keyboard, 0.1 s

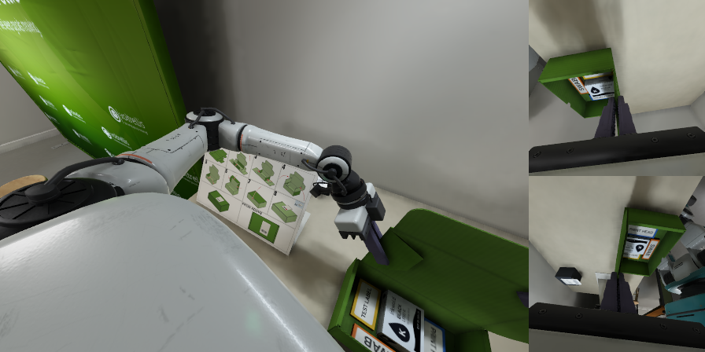R 424 330 80, -53 77 37, -57 0 -82, 2. L 275 414 181, 53 76 -37, 58 0 81, 7. Base. Head 48 42. Camera 1364, 0 67 74, 100 0 0

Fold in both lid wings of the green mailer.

R> z40 L> x3
